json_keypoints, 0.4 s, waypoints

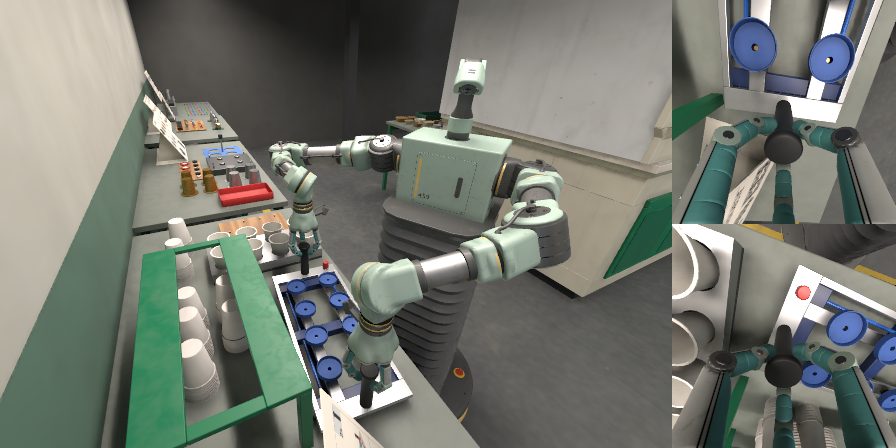R 328 -338 132, 0 0 -100, 68 74 0, 22, tips 0 -19 146, 16 9 146, -17 9 146. L 601 53 130, 0 0 -100, -100 -6 0, 22, tips 0 19 146, 18 -7 147, -15 -10 146. Base. Camera 973 206 708, -73 -48 -49, -56 83 2
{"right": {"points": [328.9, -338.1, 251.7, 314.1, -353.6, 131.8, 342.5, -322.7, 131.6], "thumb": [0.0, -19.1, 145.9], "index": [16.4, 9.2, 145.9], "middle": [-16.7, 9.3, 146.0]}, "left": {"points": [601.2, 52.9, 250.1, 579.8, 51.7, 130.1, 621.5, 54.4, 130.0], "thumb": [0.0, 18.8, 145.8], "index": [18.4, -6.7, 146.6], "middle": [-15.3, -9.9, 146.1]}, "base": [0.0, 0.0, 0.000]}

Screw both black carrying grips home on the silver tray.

{"right": {"points": [329.2, -337.2, 254.2, 318.6, -348.0, 134.2, 338.5, -326.3, 134.1], "thumb": [0.0, -19.3, 146.0], "index": [16.3, 9.8, 146.0], "middle": [-16.9, 9.8, 146.1]}, "left": {"points": [601.9, 52.9, 250.7, 587.7, 52.1, 130.6, 616.8, 54.0, 130.7], "thumb": [0.0, 19.9, 145.8], "index": [18.3, -7.4, 146.6], "middle": [-15.5, -10.4, 146.1]}}
